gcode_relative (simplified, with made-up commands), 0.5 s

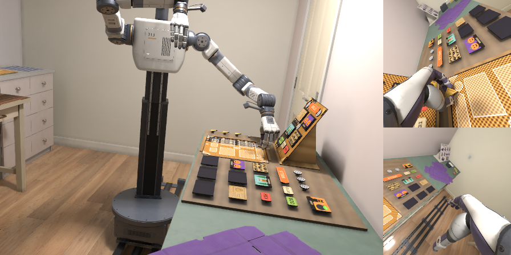R 478 93 479, 0 0 -100, 100 0 0, 96, tips 15 -12 123, 21 106 124, 4 106 125, -13 107 122, -28 104 102. L 526 515 65, 0 -1 -100, -100 -4 0, 17, tips 16 -30 124, 24 -62 125, 6 -62 125, -10 -40 63, -21 -39 56. Base. Camera 1941 -5 517, -96 12 -26, 9 99 10

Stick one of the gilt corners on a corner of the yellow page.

T2 G91 G1 X45.6 Y-3.2 Z-15.7 A-0.1 B0.4 C23.0 S12.9
